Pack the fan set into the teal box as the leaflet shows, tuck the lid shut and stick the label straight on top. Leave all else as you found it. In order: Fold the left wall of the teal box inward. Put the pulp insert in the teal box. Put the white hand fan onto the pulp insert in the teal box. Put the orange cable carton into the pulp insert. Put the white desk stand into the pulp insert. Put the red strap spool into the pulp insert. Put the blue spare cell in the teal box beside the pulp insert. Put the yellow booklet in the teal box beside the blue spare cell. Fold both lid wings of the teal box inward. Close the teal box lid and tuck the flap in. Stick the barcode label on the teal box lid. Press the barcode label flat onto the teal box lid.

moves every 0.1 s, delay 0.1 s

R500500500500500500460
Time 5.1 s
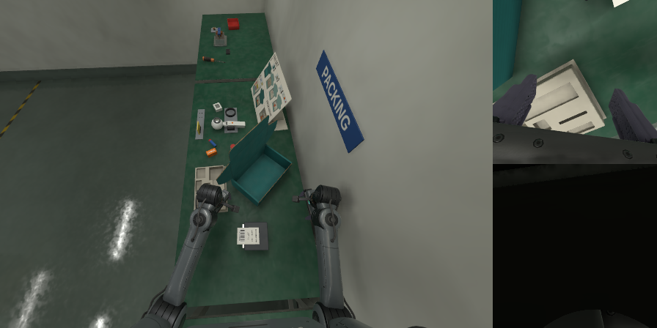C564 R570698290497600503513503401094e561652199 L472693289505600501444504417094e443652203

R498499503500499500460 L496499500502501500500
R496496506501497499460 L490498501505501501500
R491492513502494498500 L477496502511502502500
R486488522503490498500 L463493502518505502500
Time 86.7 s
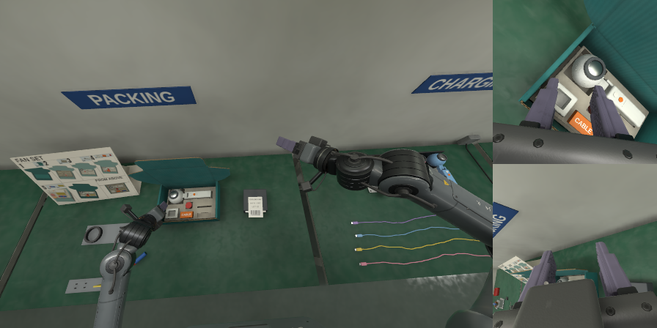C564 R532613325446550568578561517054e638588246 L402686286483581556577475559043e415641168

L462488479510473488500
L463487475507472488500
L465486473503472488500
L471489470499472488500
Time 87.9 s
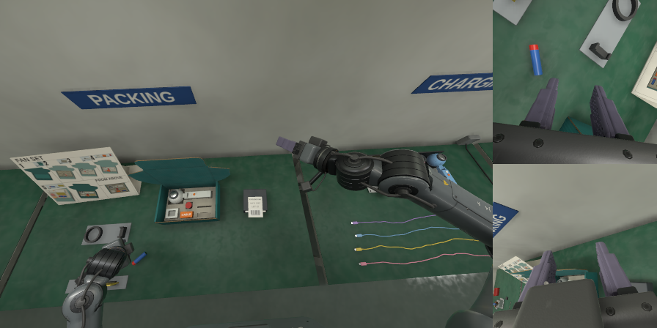C564 R532613325446550568578561517054e638588246 L378688244457589513455467583043e421633152

L506539474494481495500
L504533484494487494500
L499521493495494494500
L498511498497498496500
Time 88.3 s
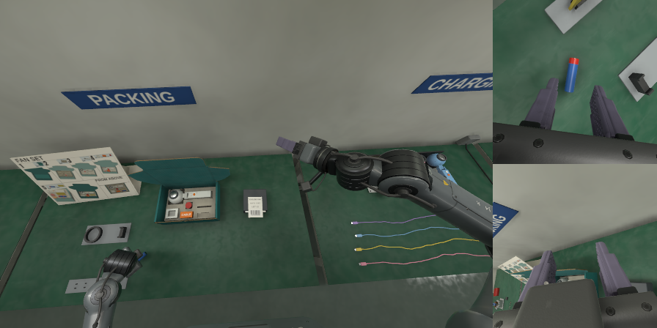C564 R532613325446550568578561516054e638588246 L380703234463593494434478572043e418632151

hold
L499500500
hold
hold
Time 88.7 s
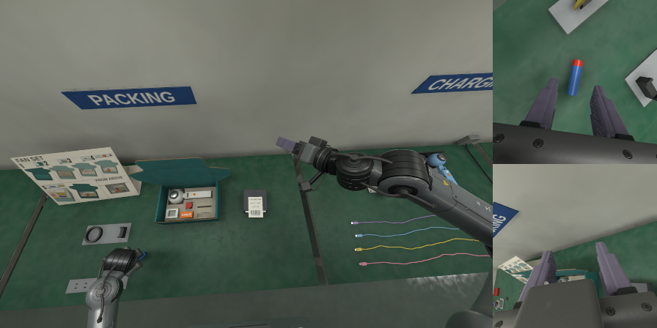C564 R532613325446550568578561517054e638588246 L380705234465593492433481571043e423635154

L498502500500500499500
L496505500499500497500
L493512501497501494500
L490518503495501491500
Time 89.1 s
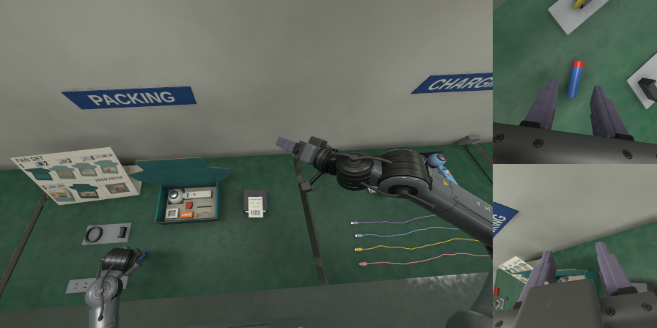C564 R532613325446550568578561516054e638588246 L378706234468594491432484572043e426637156

L490522502495501490500
L491523501495501491500
L493521499497500494500
L496518499
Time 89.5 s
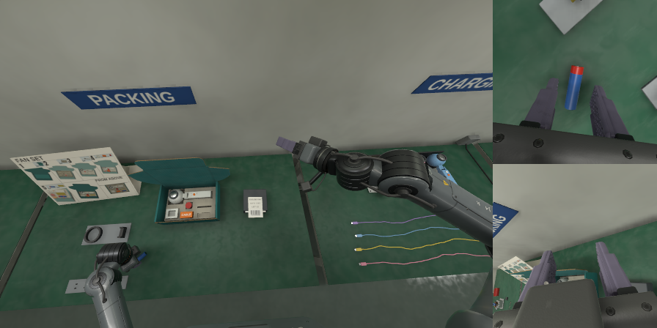C564 R532613325446550568578561516054e637588246 L374716235482597484432499573043e435646172

L498515498499500500500
L499512498
L499507500
hold
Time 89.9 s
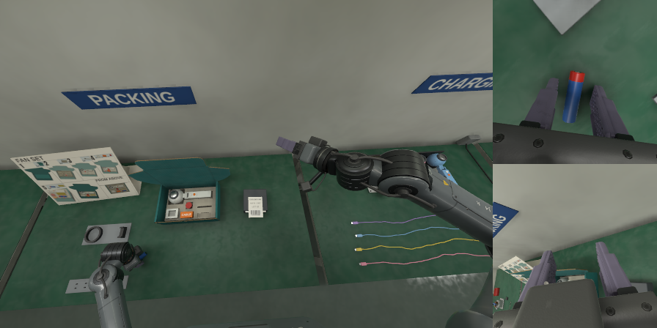C564 R532613325446550568578561517054e638588246 L373722234482597483432500573043e431646172

hold
L500500500500500500496
hold
L500500500500500500496
hold
L500500500500500500496
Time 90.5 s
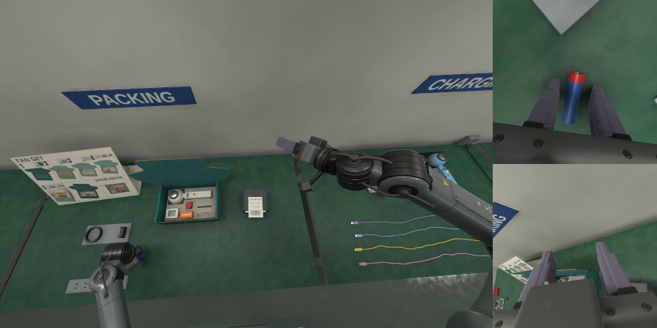C564 R532613325446550568578561516054e638588246 L373723234482597483432500573039e430646172

hold
L500500500500500500496
hold
L500500500500500500496
L500500500500500500496
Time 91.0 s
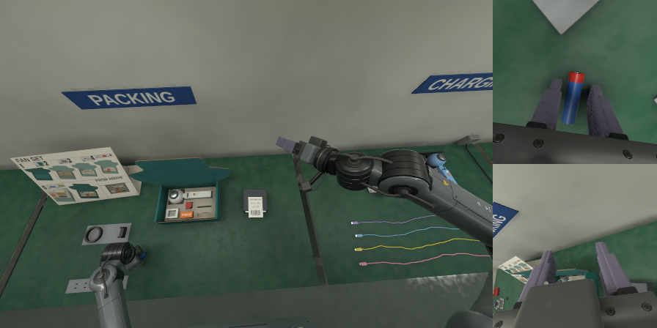C564 R532613325446550568578561517054e638588246 L373723234482597484432500573033e430646172

L500500500500500500496
L500500500500500500496
L500500500500500500496
L500500500500500500496
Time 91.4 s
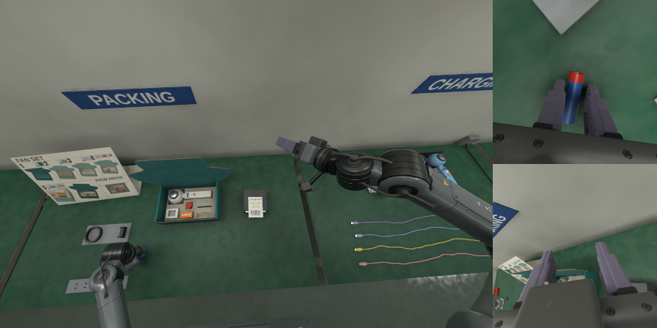C564 R532613325446550568578561517054e638588246 L373723234482597484432500573025e430646172

L500500500500500500496
L500500500500500500496
L500500500500500500496
L501500500500500500496
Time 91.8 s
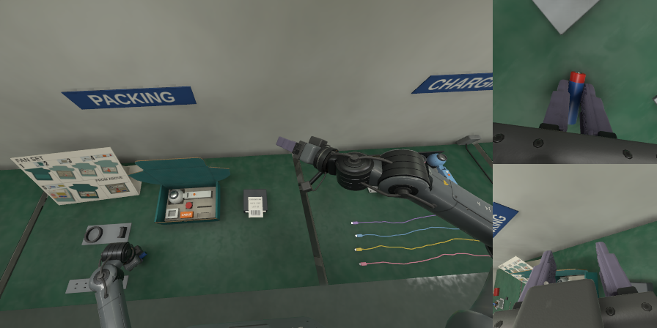C564 R532613325446550568578561517054e638588246 L373723234482597484432500573018e430646172

hold
L500500500500500500496
hold
L500500500500500500505
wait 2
L500494500
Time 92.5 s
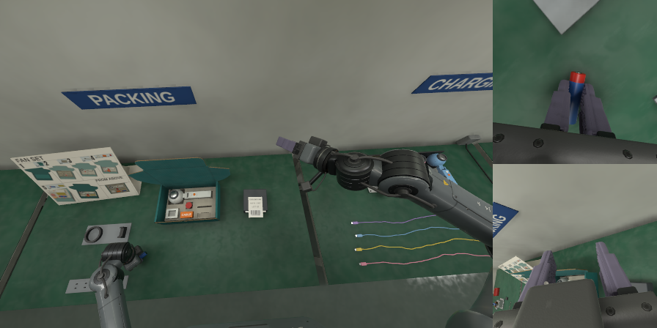C564 R532613325446550568578561516054e638588246 L373723234482597484432500573018e430646172

L500487501
L500477502501500500500
L499468504502501502500
L496462517506504509500
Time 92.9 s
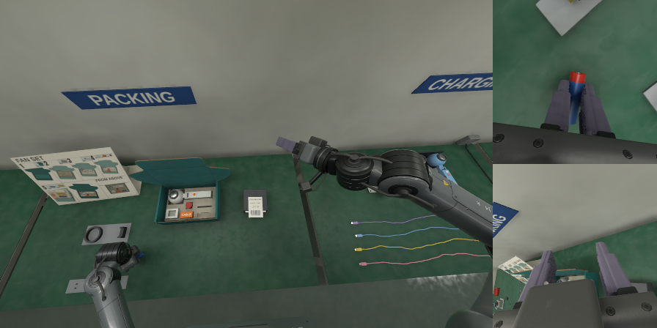C564 R532613325446550568578561517054e638588246 L373715235482597485432499573017e434647174

L495461531511507515500
L501469536515509514500
L510479537516510511500e439466465
L518483537517510509500e427458475
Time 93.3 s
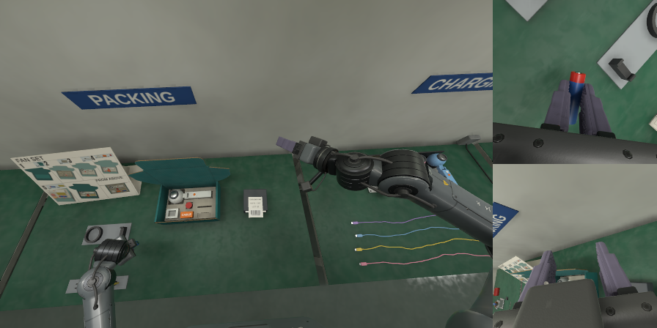C564 R532613325446550568578561517054e638588246 L373700248463593505443473578017e424641163

L528482538517512507500e425455490
L539481537516514504500e436463508
L547481535513514501500e446473524
L548483533508514500500e458486537
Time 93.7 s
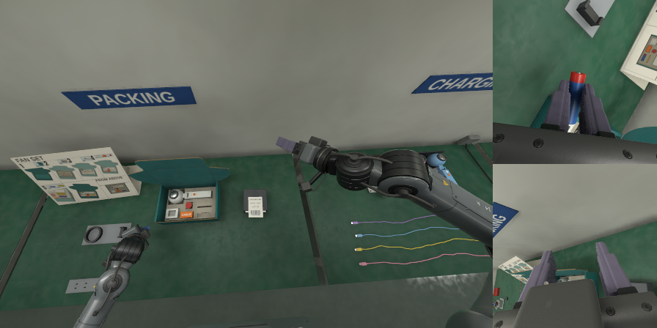C564 R532613325446550568578561516054e638588246 L388692264458584534461450577017e393624159

L549487531501513499500e478503542
L551492529495512499500e503523538
L553499528488512498500
L553505526481511498500
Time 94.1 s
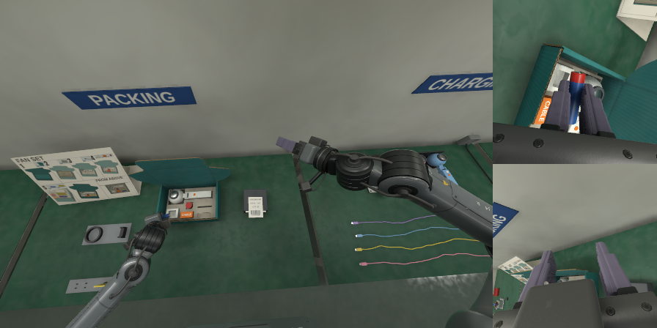C564 R532613325446550568578561516054e638588246 L410687278467585540477452584017e383624177

L553510523476510498500
L550513520475510497500
L545518512478508497500
L536520503482506498500
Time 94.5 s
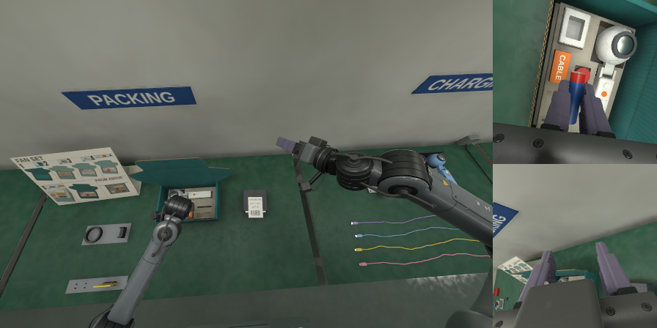C564 R532613325446550568578561516054e637588246 L432692288474596512490485598017e410646195

L522517498489503499500
L512512496495501499500
L505506497
hold
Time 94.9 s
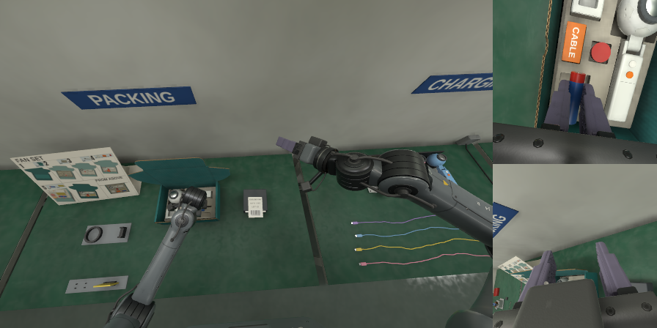C564 R532613325446550568578561516054e637588246 L442698287476597498494500600017e420650204

hold
hold
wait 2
L501503498500500498500
L503508496500500496500
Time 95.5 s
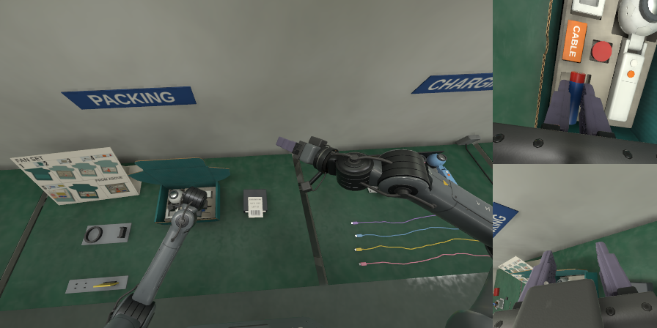C564 R532613325446550568578561516054e638588246 L442698287476597499494500600017e421650204

L507515493501499494500
L509520493501499493500
L507522494500500494500
L504520498
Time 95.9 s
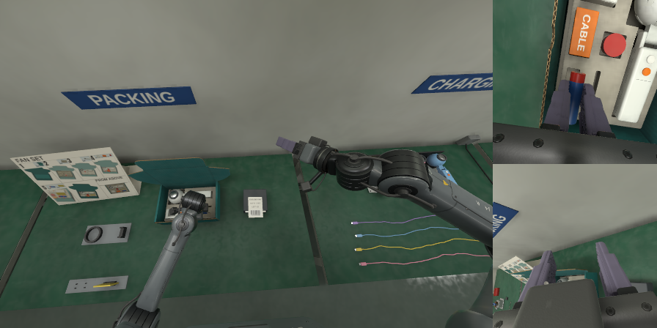C564 R532613325446550568578561516054e638588246 L444705284484599499493500600017e426651198

L501515500501500499500
L499511500
L499507499
L499504500
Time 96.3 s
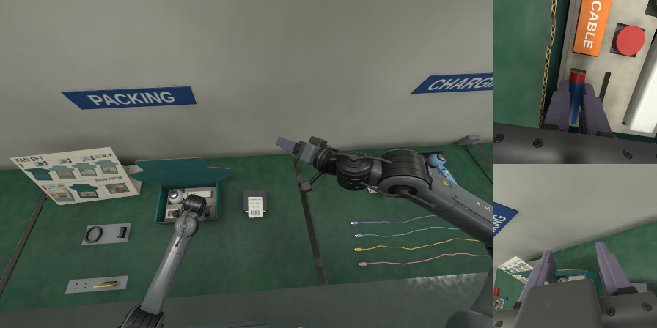C564 R532613325446550568578561516054e638588246 L445712284487599500493500600017e428651197

L499502500500500502500
L499502500499500504500
L500502501499500506500
L501502501500500508500
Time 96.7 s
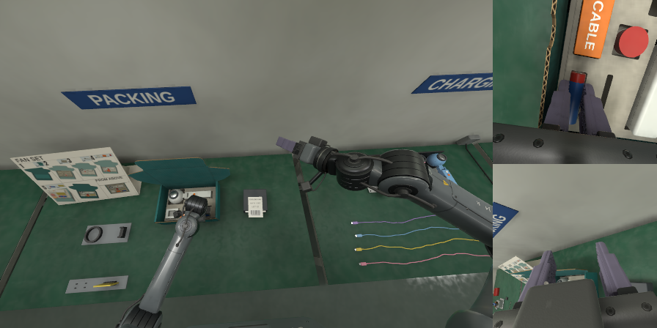C564 R532613325446550568578561516054e638588246 L445713284484599499493500600017e426651198

L500502500500500506500
hold
L500501499499500501500
hold
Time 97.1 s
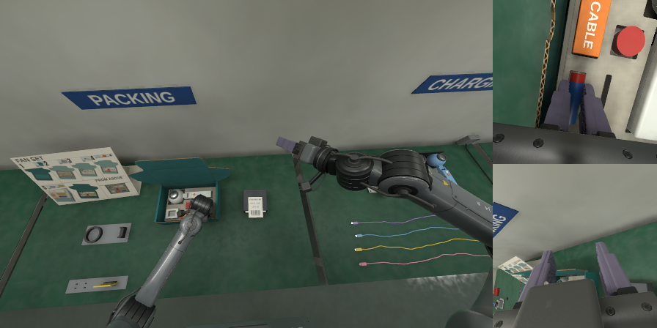C564 R532613325446550568578561517054e638588246 L445714284477597499493500600017e421650202

L500501499500500500500
hold
L501501499500500500510
L501501499500500500507
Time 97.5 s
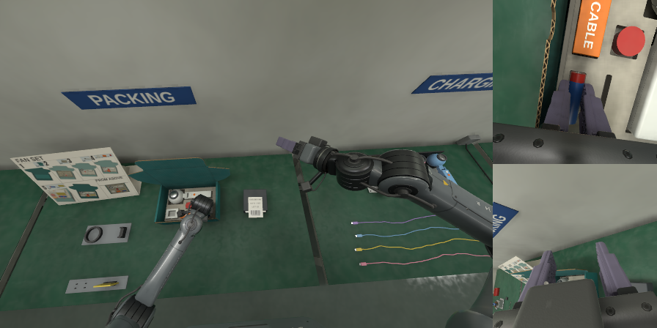C564 R532613325446550568578561517054e638588246 L445714284476597499493500600017e421650203

hold
hold
hold
L500501500
hold
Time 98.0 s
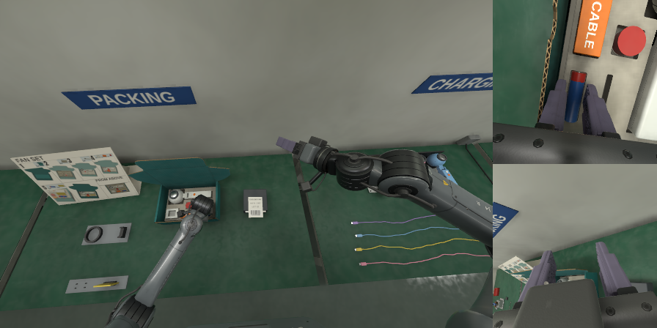C564 R532613325446550568578561517054e638588246 L445714284476597499493500600024e420650203

L500496500
L500489500
L500479501
L499471500
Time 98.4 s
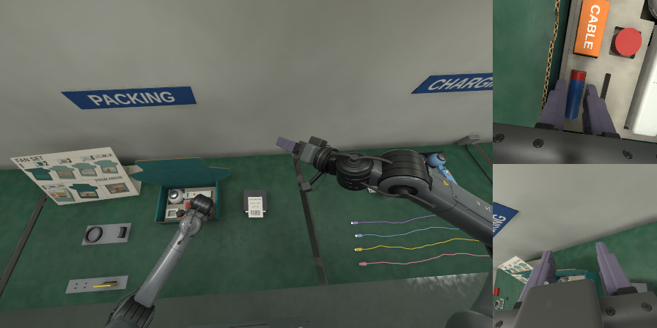C564 R532613325446550568578561516054e638588246 L445710283476597499493500600024e420650202

L495464499503501500500
L488462496507502501500
L472471489514504503500
L459481484521506504506
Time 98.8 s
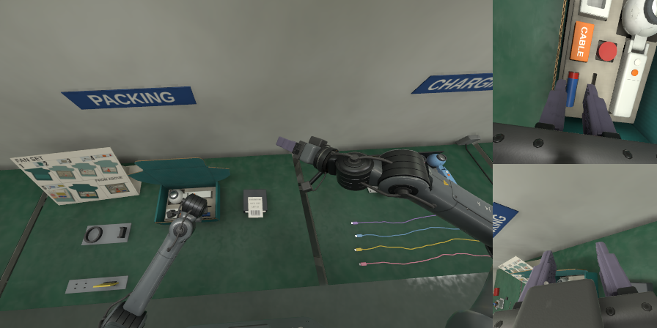C564 R532613325446550568578561517054e637588245 L441695282475597508496491599024e416649199

L459489482519505504500
L467495484514504503500
L473499487511504502500
L466499482509503503500e441440508
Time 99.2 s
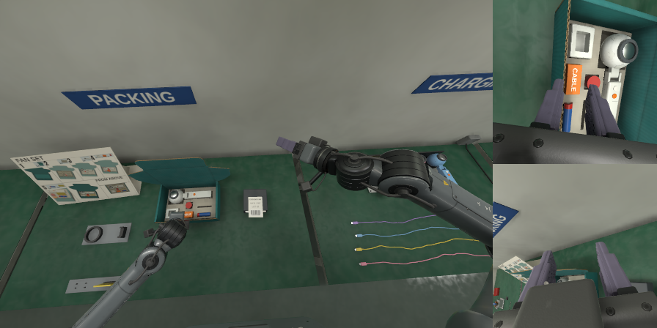C564 R532613325446550568578561517054e637588245 L425691275472590534504466594030e388632186

L457499475508502505500e442430519
L450499470505502506500
L450499465501501506500
L453498463497499506500
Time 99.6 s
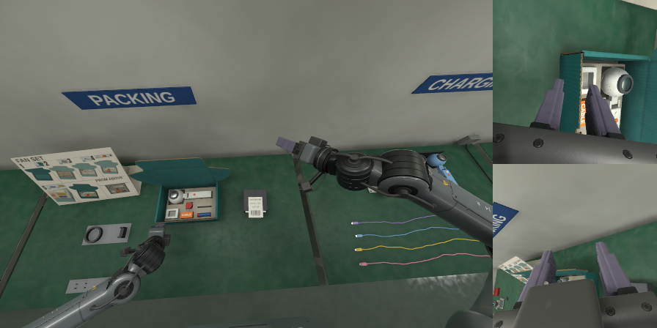C564 R532613325446550568578561517054e638588246 L406690263467584544510457590030e365604191

L454498462494497506500
L456498460491496506500
L459498457489494506500
L460498454488492506500
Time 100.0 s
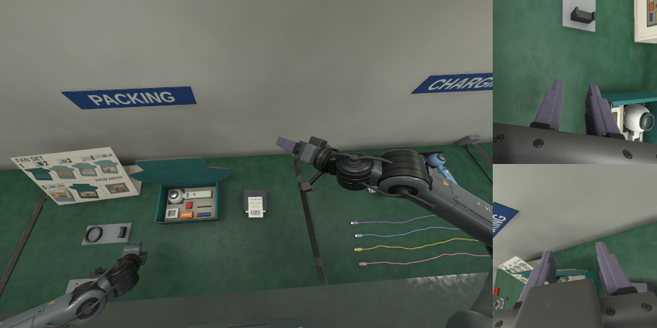C564 R532613325446550568578561517054e638588246 L386689246458584533510468594030e357579197

L462498451487491506500
L462499450486490507500
L462501449485490508500
L465507455487490508500
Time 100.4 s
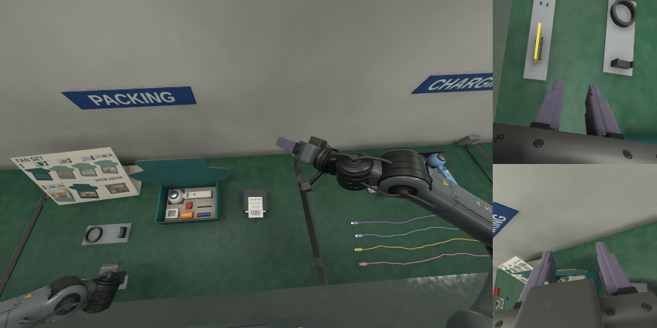C564 R532613325446550568578561517054e638588246 L368689225447584510498487599030e356565205

L469513465490492507500
L478515477493495505500
L487513489497497502500
L494509497499499501500
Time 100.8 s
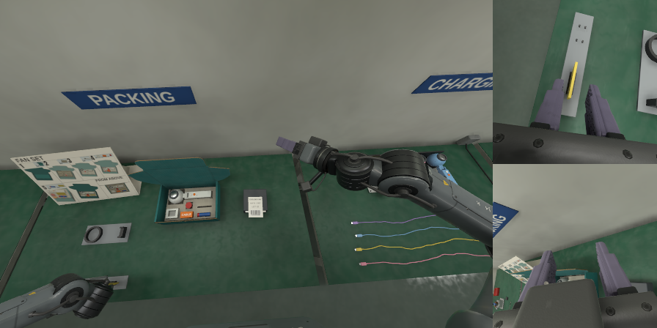C564 R532613325446550568578561516054e638588246 L357694211439579494489499599030e356570202

hold
L500501500
hold
hold
L498503500
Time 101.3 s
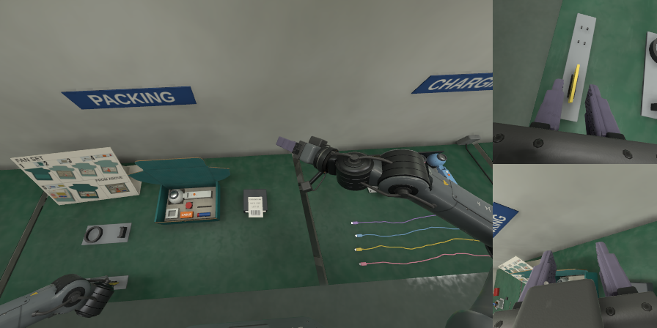C564 R532613325446550568578561517054e638588246 L355695211439579493489500599030e356572201

L495509501500501500500
L491517500500502500500
L486525500500503500500
L486527500500503500500
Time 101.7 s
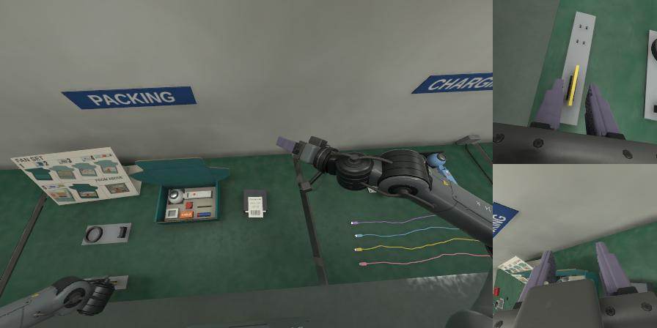C564 R532613325446550568578561517054e638588246 L353699211439579494490500600030e356575199

L489524500500503500500
L492519500
L494515500
L497510500
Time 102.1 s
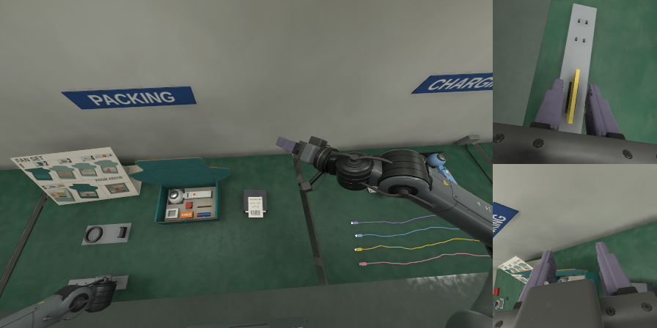C564 R532613325446550568578561516054e637588246 L348710211438579496494500600030e357582195

hold
hold
L500499500500500500497
hold
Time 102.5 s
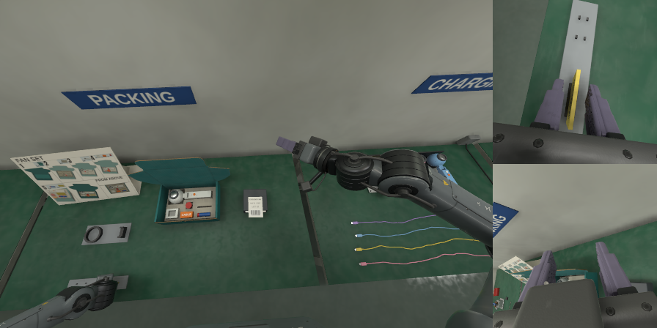C564 R532613325446550568578561517054e638588246 L347713211438579496494500600030e358584194

hold
hold
L500500500500500500497
hold
L500500500500500500497
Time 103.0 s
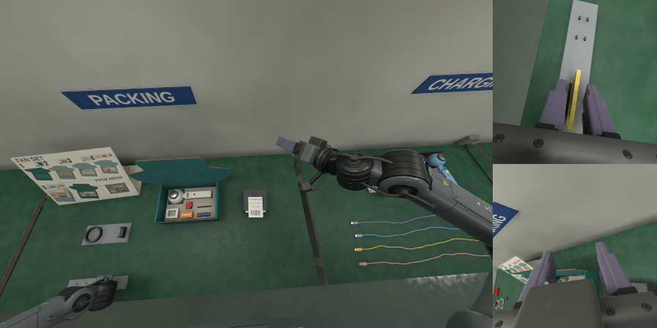C564 R532613325446550568578561517054e638588246 L347713211438579496494500600025e358584194

hold
L500500500500500500497
hold
L500500500500500500497
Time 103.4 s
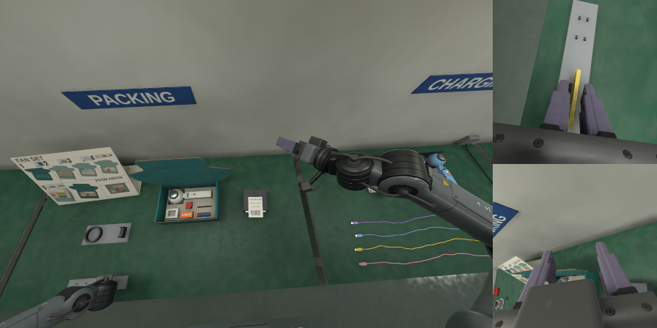C564 R532613325446550568578561516054e638588246 L347713211438579496494500600018e358584194

hold
L500500500500500500497
hold
L500500500500500500497
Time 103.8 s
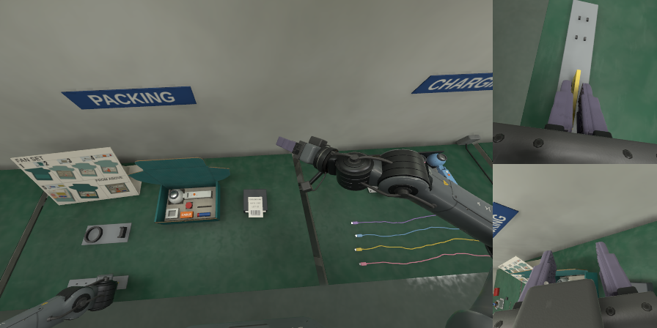C564 R532613325446550568578561517054e638588246 L347713211438579496494500600012e358584194

hold
L500500500500500500497
hold
hold
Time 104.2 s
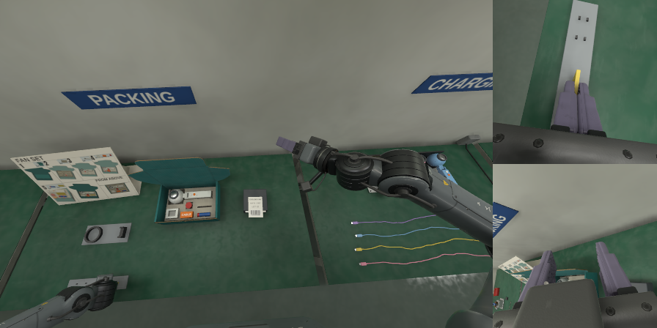C564 R532613325446550568578561517054e638588246 L347713211438579496494500600005e358584194

hold
L500495500
L500489500
L499482500
L501476502499501500500
